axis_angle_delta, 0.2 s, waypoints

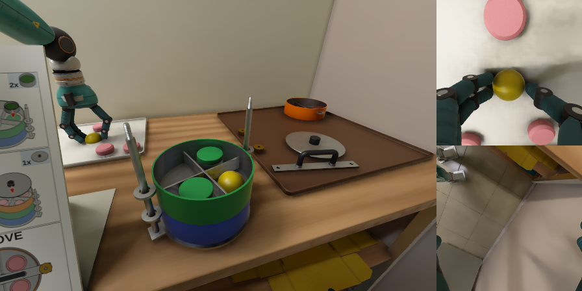R 516 -328 143, -1 -1 -100, 99 -16 -1, 126, tips 0 -93 134, 12 92 135, -12 92 135. L 407 605 22, 0 0 -100, 67 -75 0, 42, tips 0 30 145, 12 -29 147, -12 -29 147. Base. Head 30 30. Camera 186 45 259, 75 43 -50, 50 -87 0

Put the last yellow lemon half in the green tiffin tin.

right thumb: 0.0 0.1 0.1; index: 0.0 0.0 0.0; middle: 0.0 0.0 0.0
left position: 0.0 0.0 0.0; rotation: 0.37 -0.54 -0.75 0.7; gripper: 3.3; thumb: 0.0 -0.5 0.0; index: 0.0 0.6 0.0; middle: 0.0 0.5 0.0
base: 0.0 -0.1 0.0
